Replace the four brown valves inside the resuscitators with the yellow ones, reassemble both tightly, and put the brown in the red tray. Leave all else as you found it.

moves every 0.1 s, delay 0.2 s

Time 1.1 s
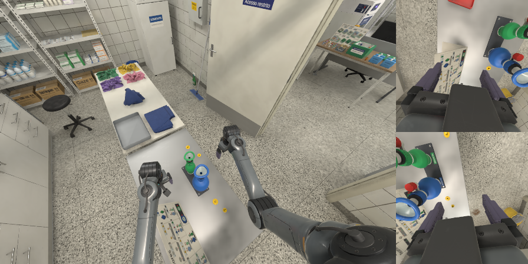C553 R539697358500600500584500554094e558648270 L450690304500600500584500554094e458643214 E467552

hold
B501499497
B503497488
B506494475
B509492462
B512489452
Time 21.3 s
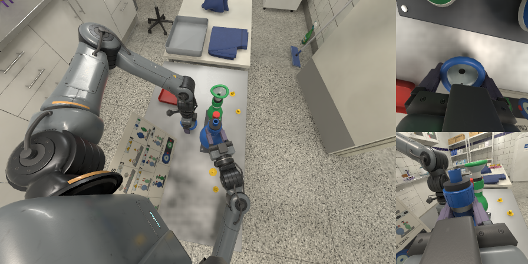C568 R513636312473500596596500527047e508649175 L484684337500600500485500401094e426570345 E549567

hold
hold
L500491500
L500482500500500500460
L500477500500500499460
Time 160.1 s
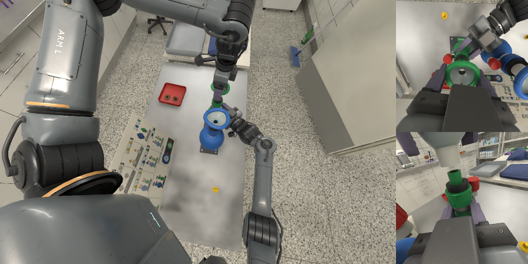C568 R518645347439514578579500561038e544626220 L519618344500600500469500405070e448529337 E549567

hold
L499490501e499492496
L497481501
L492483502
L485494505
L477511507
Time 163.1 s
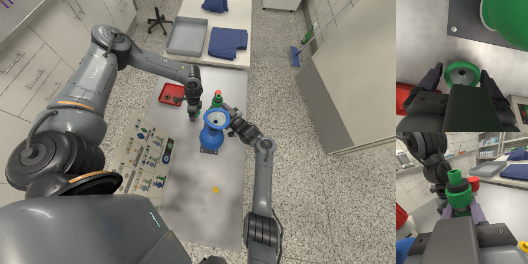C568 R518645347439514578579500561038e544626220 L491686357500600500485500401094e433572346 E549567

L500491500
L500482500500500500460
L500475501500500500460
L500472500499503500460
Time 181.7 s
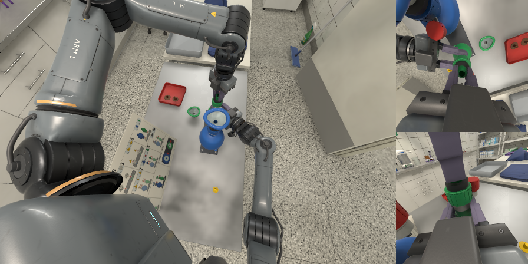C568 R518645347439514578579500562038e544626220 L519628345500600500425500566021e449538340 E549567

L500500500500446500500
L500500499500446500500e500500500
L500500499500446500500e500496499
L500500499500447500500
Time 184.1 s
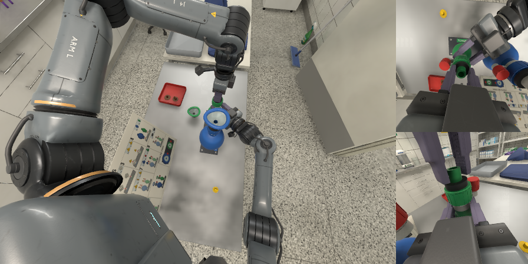C568 R518645347439514578579500561038e544626220 L519628344500600500454500411031e449535339 E549567

L500500501500552500500e501496498
L500500500500552500500
L500500500500552500500
L500500500500553500500e499502501
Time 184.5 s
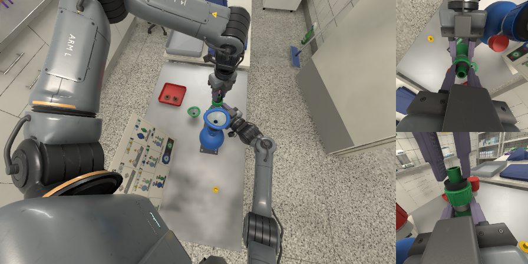C568 R518645347439514578579500561038e544626220 L519628345500600500408500461031e450533338 E549567

L500500500500553500500
L500500500500552500500e499503501
L500499500500552500500
L500500501500552500500
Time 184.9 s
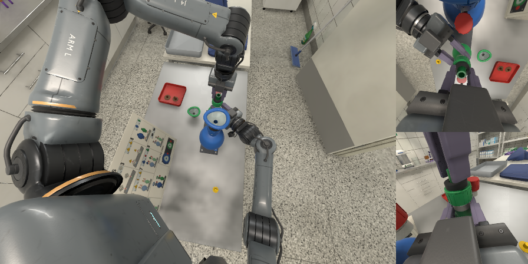C568 R518645347439514578579500561038e544626220 L519628344500600500408500539031e450533338 E549567

L501500500500553500500e499501501
L500500500500552500500
L500500500500552500500e499501501
L500500500500553500500
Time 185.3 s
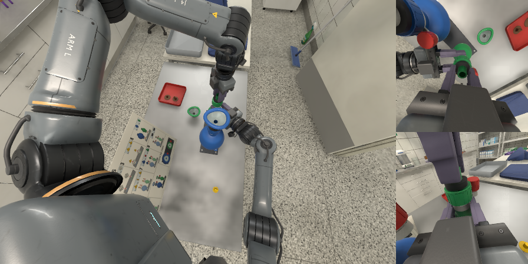C568 R518645347439514578579500561038e544626220 L519628344500600500464500593031e450532338 E549567

L500500500500553500500e499499500
L500500500500552500500e499503501
L500500500500552500500
L500500501499548500500e500499500
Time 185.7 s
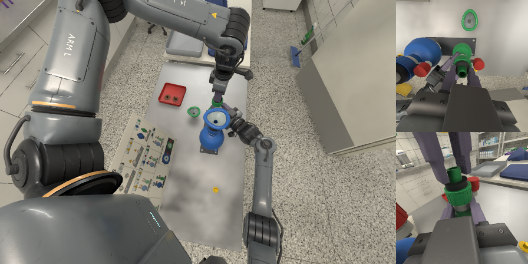C568 R518645347439514578579500561038e544626220 L519628344500600501550499586031e450533338 E549567

L500500501500530500500
L500500500500511500500
hold
L500500500500499500470
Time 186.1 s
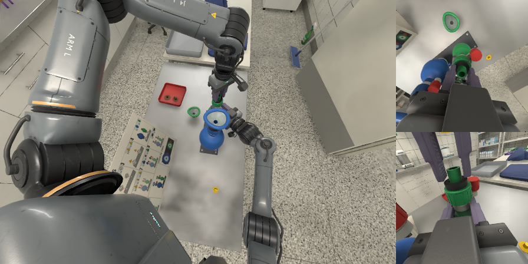C568 R518645347439514578579500561038e544626220 L519628345500600500584499555031e450533338 E549567

hold
hold
hold
hold
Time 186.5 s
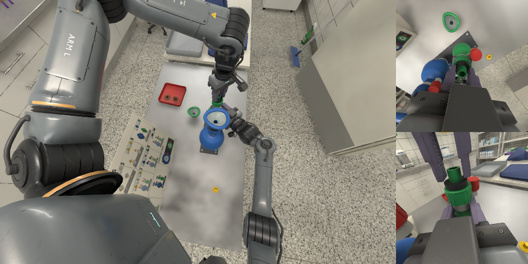C568 R518645347439514578579500561038e544626220 L519628345500600500584500555031e450533338 E549567

hold
L500500500500497500500
L500500500500478500500
L500500500500458500500
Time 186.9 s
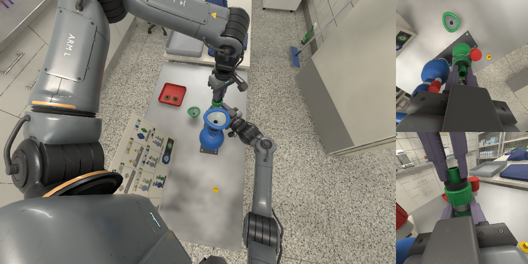C568 R518645347439514578579500561038e544626220 L519628345500600500583500555021e450533338 E549567

L500500500500449500500
L500500500500448500500
L500500500500448500500
L500500500500448500500
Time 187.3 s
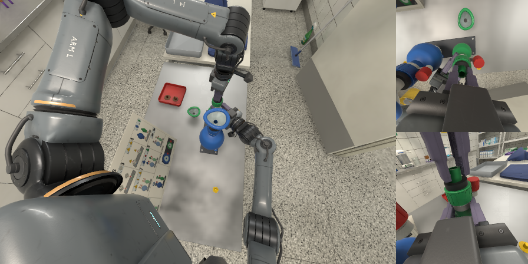C568 R518645347439514578579500561038e544626220 L520628345500600500536500593021e449536339 E549567

L499500500500448500500e499503501
L499500500500448500500e500496498
L500500500500448500500
L500500499500448500500e500502501
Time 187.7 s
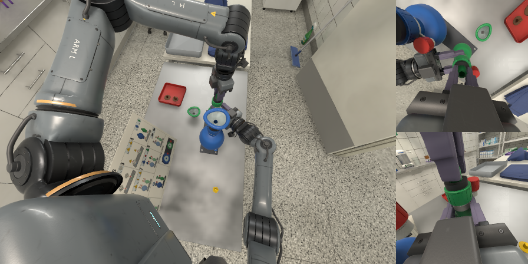C568 R518645347439514578579500562038e544626220 L519628345500600500450500586021e449538340 E549567

L500500499500447500500e500496499
L500500500500447500500
L500500499500448500500e499502501
L500500499500448500500e500497499
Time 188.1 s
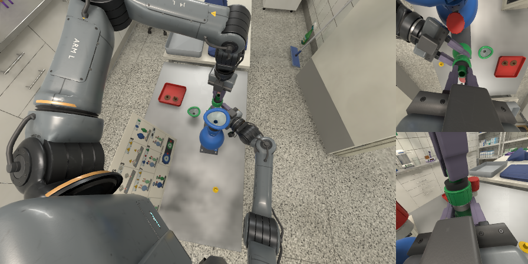C568 R518645346439514578579500562038e544626220 L519628345500600500406500533021e449538340 E549567

L500500500500448500500
L500500500500448500500e499502501
L500500500500447500500e500497499
L500500500500447500500
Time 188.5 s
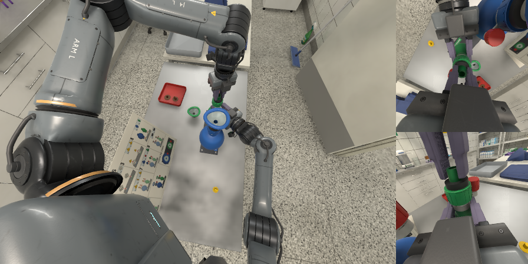C568 R518645346439514578579500562038e544626220 L519628345500600500410500457021e449538340 E549567

L500500499500448500500e499503501
L500500499501448500500e501497499
L500500500500448500500
L501500500500447500500e500503501
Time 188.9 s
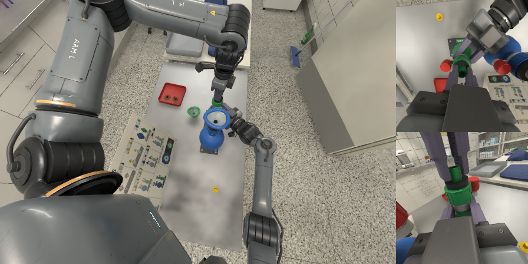C568 R518645346439514578579500561038e544626220 L519628345500600500478500402021e449538340 E549567

L500500500500447500500e502496498
L500500500500451500500
L500498500500470500500
L500497500500489500500
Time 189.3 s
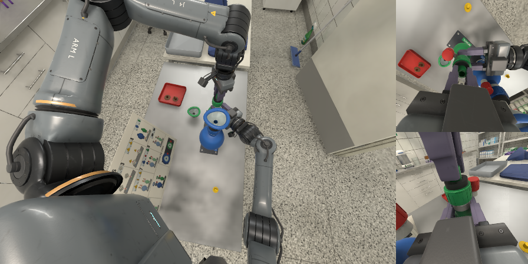C568 R518645347439514578579500561038e544626220 L519628345500600500553500415021e449538340 E549567

L500495500
L500494500
hold
hold
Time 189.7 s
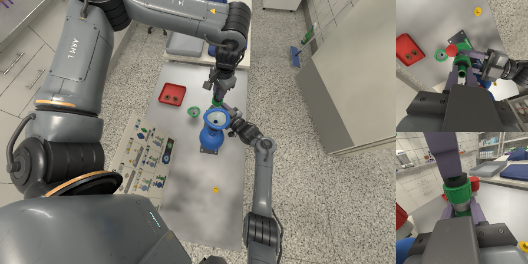C568 R518645347439514578579500561038e544626220 L519626344500600500561500421021e448538341 E549567

hold
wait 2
L500490500e500489496
L500480500500501500500e497480493
L496476500500503500500e494481493
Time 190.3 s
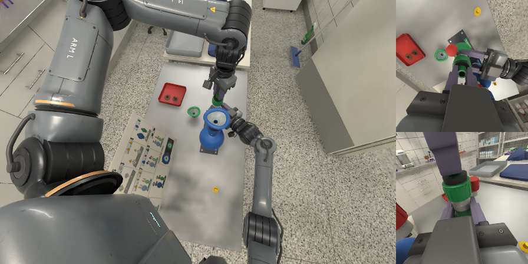C568 R518645347439514578579500561038e544626220 L519624344500600500561500420021e448536340 E549567

L490478499500504500500e489487496
L480489497500506500500e478495501
L470503495500509500500e471502504
L460518494500513501500
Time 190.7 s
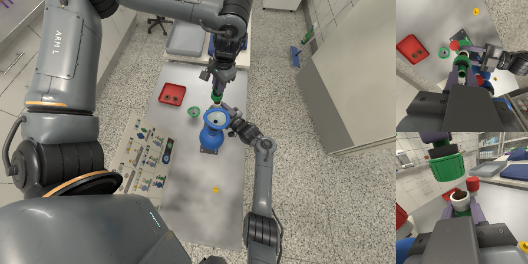C568 R518645347439514578579500561038e544626220 L516615344501600500557500418021e445530338 E549567

L456530492500517500500
L459541489499519500500
L465547487499520500500
L474552487500520500500
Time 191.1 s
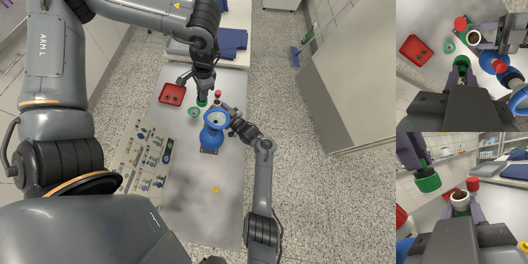C568 R518645347439514578579500561038e545626220 L497628340500600500534500406021e427538341 E549567

L483556486500520500500e495530507
L489558486500519500500e500536508
L492557487500518500500e502539507
L495554490500515500500e504539505
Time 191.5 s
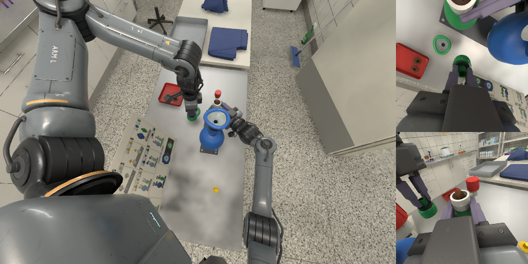C568 R518645347439514578579500561038e544626220 L489649335500600499507499400021e423547343 E549567

Re500501499 L497549494501512500500e506533503
L498536497501507499500e505520502
L500524499500503499500
L500515501
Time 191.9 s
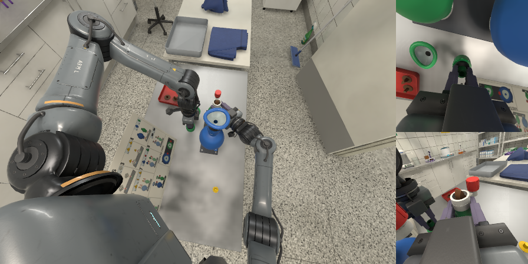C568 R518645347439514578579500561038e544626220 L486672331499600500486500401021e425563346 E549567

L500511501
L500508500
L500505499500500500519
L500502500
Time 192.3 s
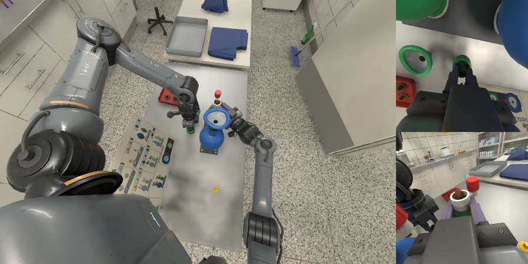C568 R518645347439514578579500561038e544626220 L486678331500600500485500401021e427567346 E549567

hold
hold
hold
hold
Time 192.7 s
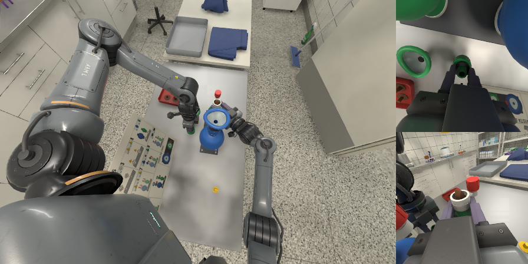C568 R518645347439514578579500561038e544626220 L486679331500600500485500401040e428568346 E549567

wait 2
L500491500
L500482500500501500493
L500473500500505500500
L501465501500510500500
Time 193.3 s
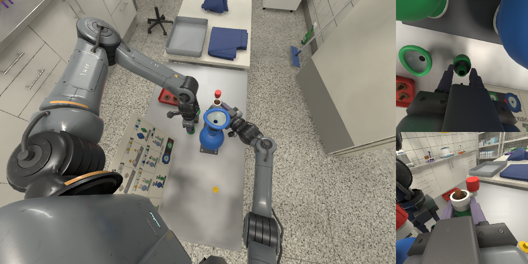C568 R518645347439514578579500561038e544626220 L487677331500600500485500401040e427567346 E549567

L503455504500519500500e491479498
L505448507500528500500e493474497
L509447510500534501500
L512449511500537501500
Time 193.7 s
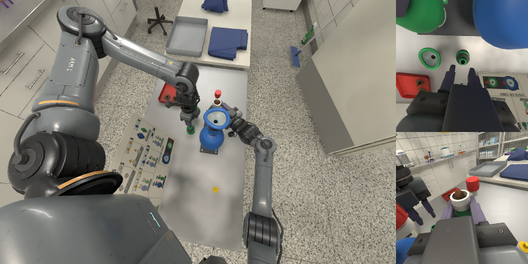C568 R518645347439514578579500561038e544626220 L488656332501600500458500409033e422557345 E549567

L520453511500539500500e511473497
L527457512500539500500e521467496
L533460513500538501500e530468495
L537464512500537501500e536467492
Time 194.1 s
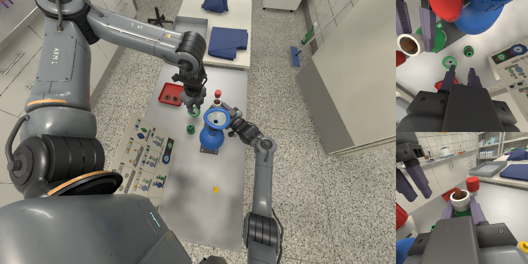C568 R518645347439514578579500561038e545626220 L494638337501600500419500442033e423549344 E549567

L539470512500534500500e537470490
L538476512500530500500e536475489
L532489509500523500500
L524501506500515500500
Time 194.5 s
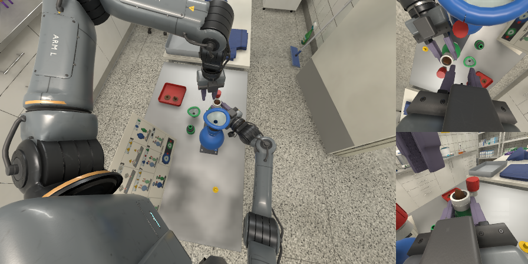C568 R518645347439514578579500561038e544626220 L510623342500600500400500491033e438535341 E549567

L513514504500510500500
L505520502500507499500
L501517500
L500510500501501500500e500508503
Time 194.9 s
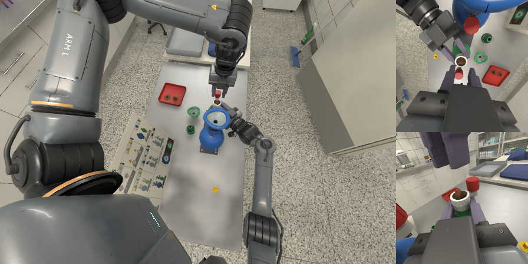C568 R518645347439514578579500561038e544626220 L519626345500600500401500515033e449534339 E549567

hold
L500501500500500500500
hold
hold
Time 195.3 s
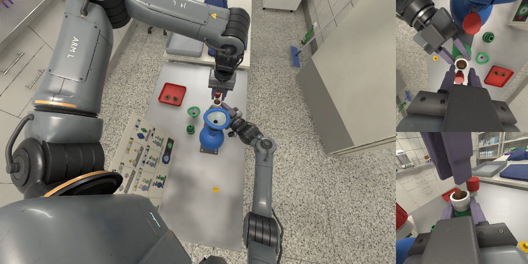C568 R518645347439514578579500561038e544626220 L519629345500600500401500516033e450536340 E549567

hold
L501508501
L501515501
L500515500
L500511500
L500508500
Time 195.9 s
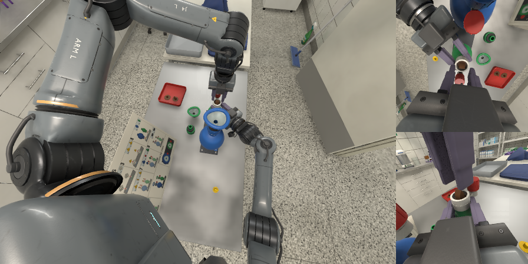C568 R518645347439514578579500561038e544626220 L519632345500600500401500516033e450538340 E549567

L500506500
hold
hold
L500500500500500500468
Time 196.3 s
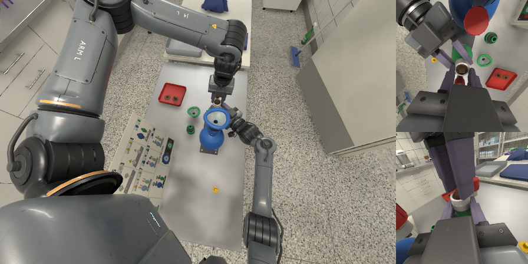C568 R518645347439514578579500561038e544626220 L519636345500600500401500516033e451540341 E549567

hold
hold
hold
hold
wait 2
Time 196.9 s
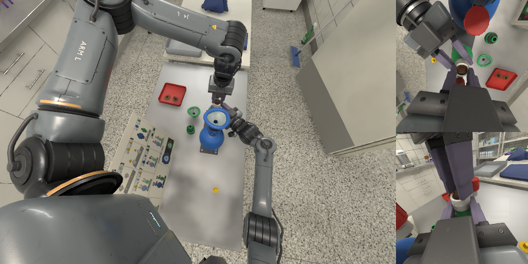C568 R518645347439514578579500561038e544626220 L519636345500600500401500516020e451540341 E549567

hold
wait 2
L500491500
L500482500
L498474502500498500500
